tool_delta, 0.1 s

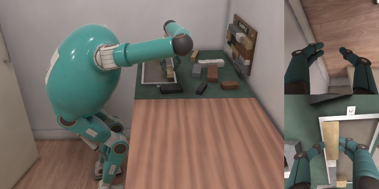R 134 614 1392, 0 100 0, -100 0 3, 30, tips 0 -24 145, 12 23 147, -12 23 146. L -503 1236 1741, -4 100 6, -27 5 -96, 40, tips 0 29 146, 12 -28 147, -12 -28 147. Base. Camera 1484, -2 49 87, 100 3 0

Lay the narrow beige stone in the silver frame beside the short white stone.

R500499511500500500485t500523490i500480493m500480493 L500500500500500500501t500500500i500500500m500500500 B500500500
